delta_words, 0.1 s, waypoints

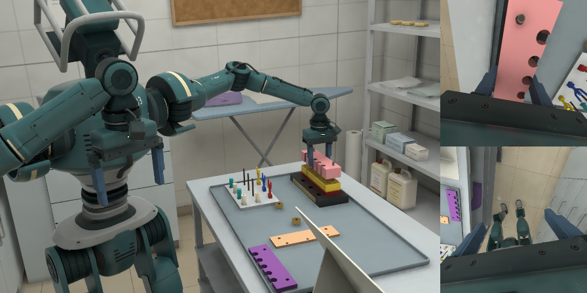R -186 344 776, 0 100 0, -75 0 -66, 110. L 313 607 1508, 0 100 0, -97 0 -25, 55. Base. Camera 1573, -2 33 94, 100 6 0

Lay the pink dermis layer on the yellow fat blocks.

R down 1 L right 1 down 13 away 1 tipaway 0 close 8 B500500500
